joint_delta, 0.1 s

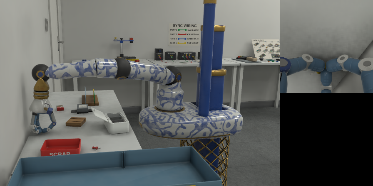R joints 146 -75 115 40 62 82 3, 695 177 6, 7 1 -100, 99 -10 7, 3, tips 0 -12 132, 7 4 133, -7 4 132. Torso joints 382. Base. Camera 594 1426 451, -25 -94 -22, -97 25 1

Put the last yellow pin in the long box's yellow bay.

R506513495484496521507497t500504497i493496494m506496494 B500500500
